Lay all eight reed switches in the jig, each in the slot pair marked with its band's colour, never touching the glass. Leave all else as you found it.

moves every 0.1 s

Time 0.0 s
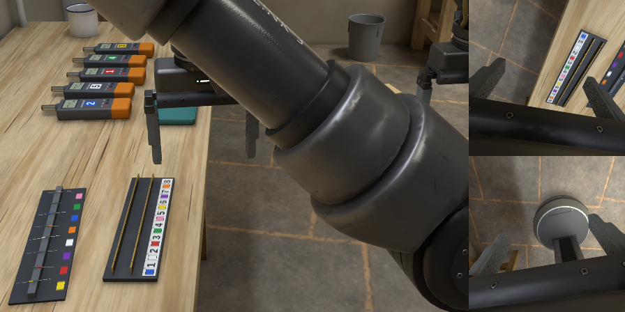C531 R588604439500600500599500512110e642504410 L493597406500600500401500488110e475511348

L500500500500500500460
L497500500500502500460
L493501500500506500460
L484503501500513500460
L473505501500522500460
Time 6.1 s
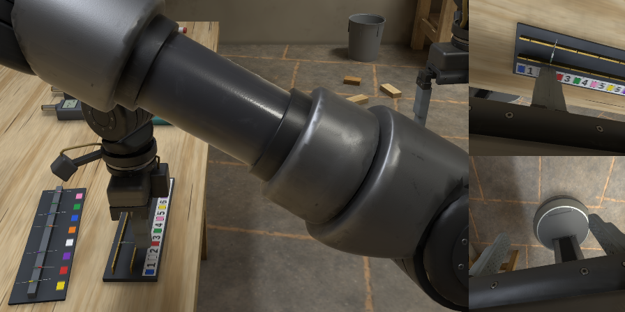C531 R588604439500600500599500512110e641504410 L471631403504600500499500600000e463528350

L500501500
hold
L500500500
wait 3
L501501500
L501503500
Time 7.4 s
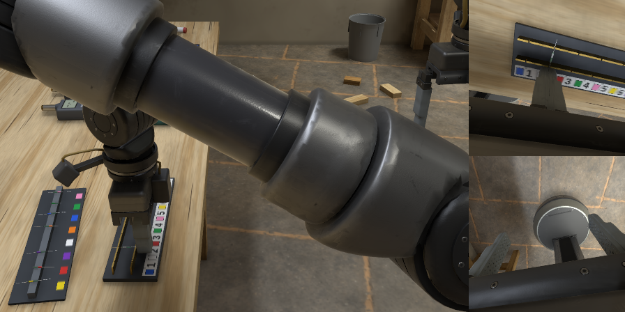C531 R588604439500600500599500512110e641504410 L472633403504600500499500600000e463529350

L501500500
hold
hold
L500501500
L500502500500500500514
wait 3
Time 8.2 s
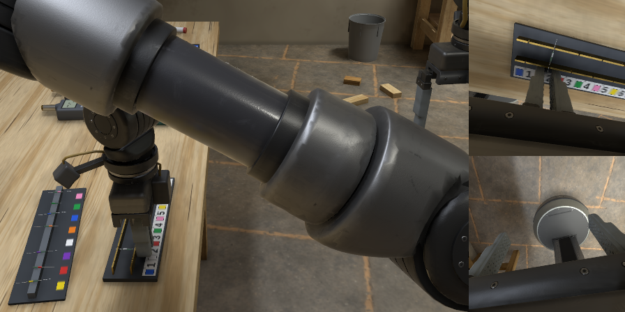C531 R588604439500600500599500512110e641504410 L471634403504600500499500600015e463530351

hold
hold
L500494499
L500488499
L496486499500499500500
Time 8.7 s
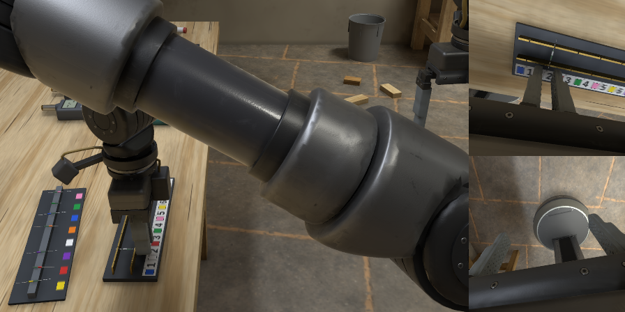C531 R588604439500600500599500512110e641504410 L471631403504600500499500600014e463528350

L490487497
L480489495499498501500
L470492492500497501500e501496490
L460496489500496502500
L455498488500495502500
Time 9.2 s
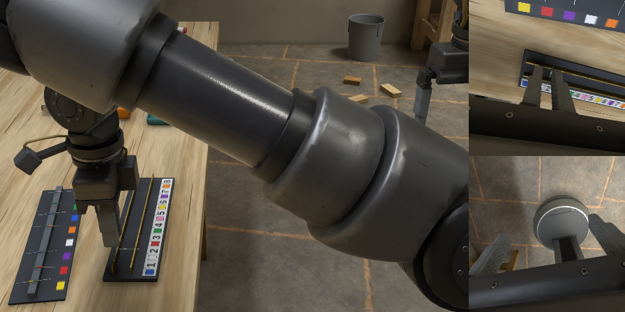C531 R588604439500600500599500512110e641504410 L459626399502600500495500600014e463527344

L459501488499495502500
L465504490500496502500
L476507494
L485509496500499501500
L493508498
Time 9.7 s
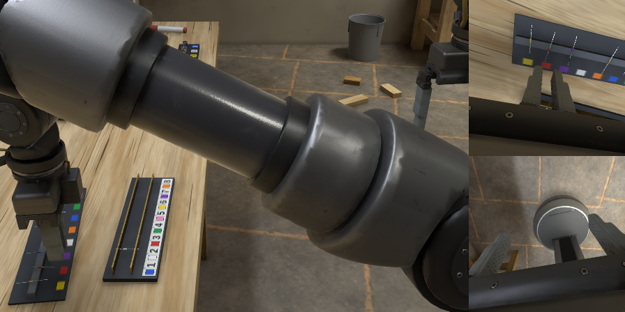C531 R588604439500600500599500512110e641504410 L443629395501600500489500599014e461530342

L498505500
hold
hold
hold
hold
L501500499
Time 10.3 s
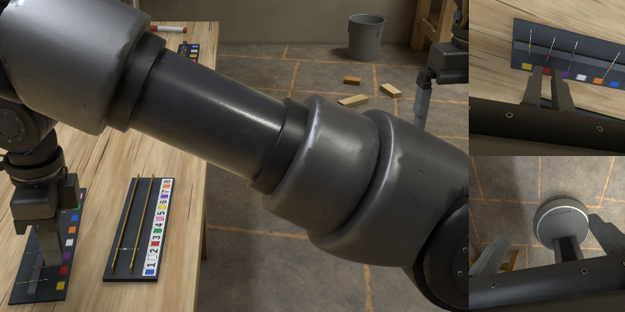C531 R588604439500600500599500512110e641504410 L442630395500600500489500599014e461531343

L501501499500502500500
L501502498500505500500
L501502497500507500500
L501501497500506500500
L501501498500504500500
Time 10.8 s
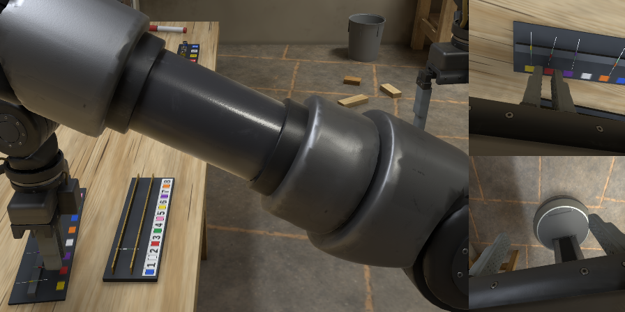C531 R588604439500600500599500512110e641504410 L443631394500600500497500600014e461531342

L501504499
L501507500
L500507500
L500505500
L500503500
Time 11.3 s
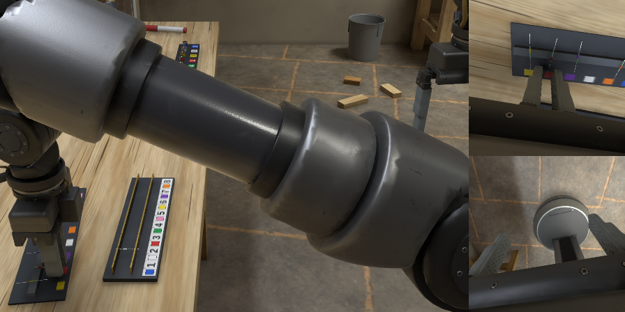C531 R588604439500600500599500512110e641504410 L443634394500600500498500600014e460532342

L501501500
hold
L500500500500500500486
hold
hold
hold
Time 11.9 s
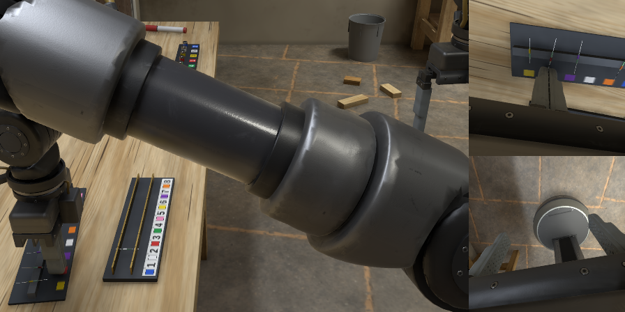C531 R588604439500600500599500512110e641504410 L443635394500600500498500600000e460533343

hold
hold
L501495500
L501490500
L505487502
L511487506
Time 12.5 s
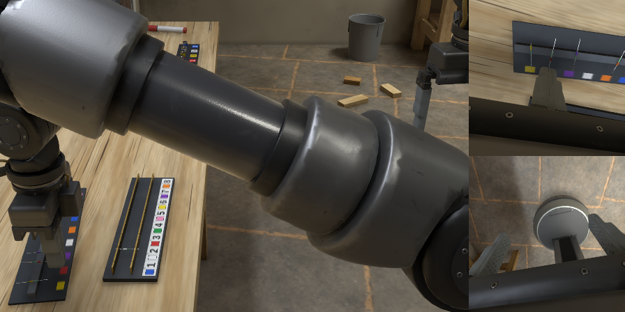C531 R588604439500600500599500512110e641504410 L443631394500600500498500600000e461531342

L520488512500501499500
L529491517500502499500
L539493522500502499500
L545496525500502498500
L542499523500502498500
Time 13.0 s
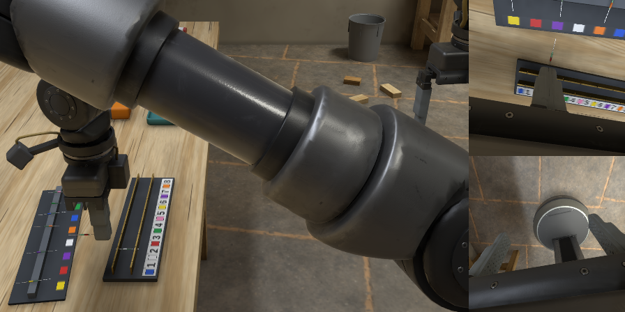C531 R588604439500600500599500512110e641504410 L460627404502600500501500600000e464526349

L535502520500501498500
L525506514500501498500
L515509508
L507509504
L502506501
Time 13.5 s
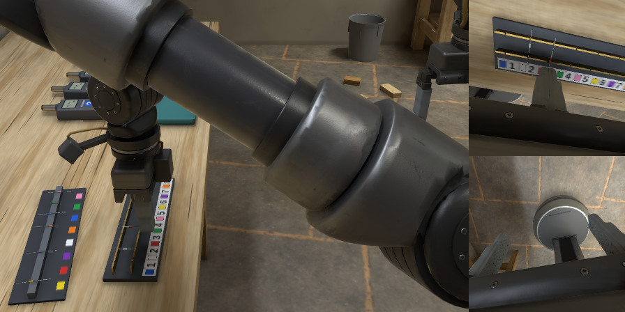C531 R588604439500600500599500512110e641504410 L472630410504600500503500600000e466526357

L500504500
hold
hold
hold
L500501500
L500503500
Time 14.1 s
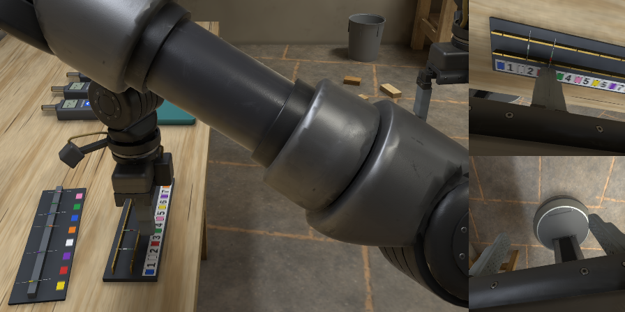C531 R588604439500600500599500512110e641504410 L472632410504600500503500600000e465527358

L500504500
L500503500
L501502500
L501502500
hold
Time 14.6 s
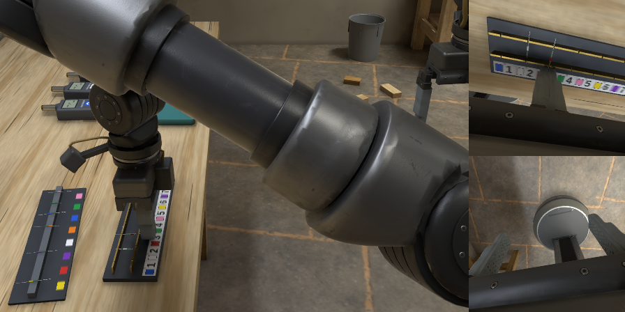C531 R588604439500600500599500512110e641504410 L472633410504600500503500600000e465528358

hold
hold
L500501500
L500502500500500500514
hold
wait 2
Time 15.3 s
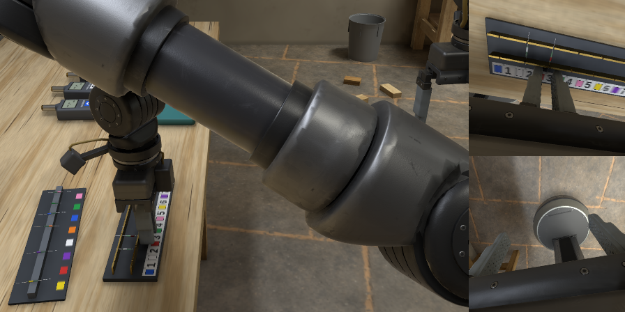C531 R588604439500600500599500512110e641504410 L472634410504600500503500600014e465529359

hold
hold
L500494499
L499488499
L496485499
L490487497500498501500
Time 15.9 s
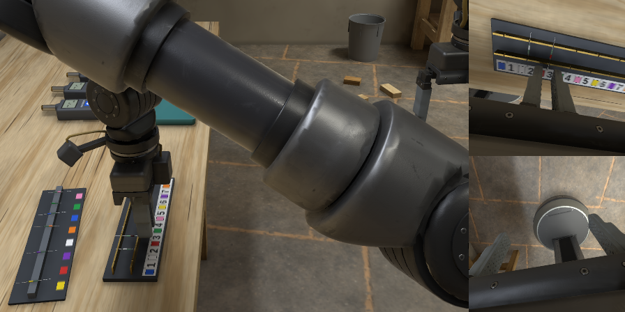C531 R588604439500600500599500512110e641504410 L471630410504600500503500600014e465527357

L479490495500496501500
L469492492500495501500
L459495489500493501500
L454498488500492502500
L457501489499492502500
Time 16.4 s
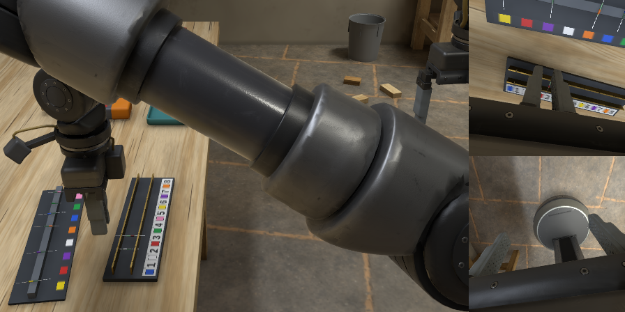C531 R588604439500600500599500512110e641504410 L454626406502600501492500600014e464527350

L464504491499493502500
L474508493
L484510496500498501500
L492508498500498501500
L498504499
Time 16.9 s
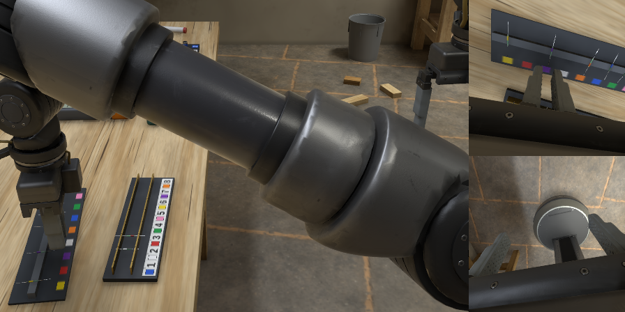C531 R588604439500600500599500512110e641504410 L441630403501600500485500599014e462531350

hold
hold
hold
hold
L500504500
L500508500
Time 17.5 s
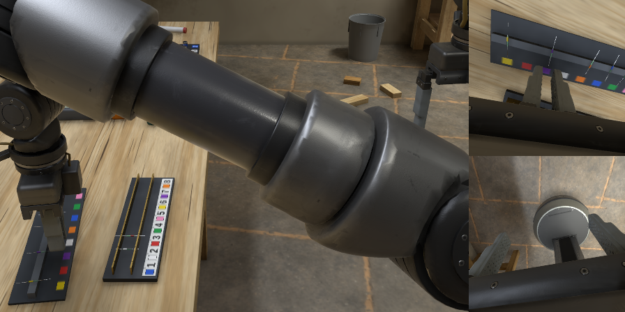C531 R588604439500600500599500512110e641504410 L441631402500600500484500599014e462532350

L500510500
L500508501
L501505500
L501502500
hold
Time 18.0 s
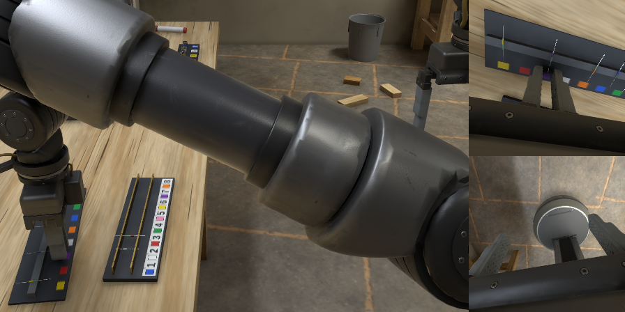C531 R588604439500600500599500512110e641504410 L441634403500600500484500599014e461534351

L500500500500500500486
hold
hold
hold
hold
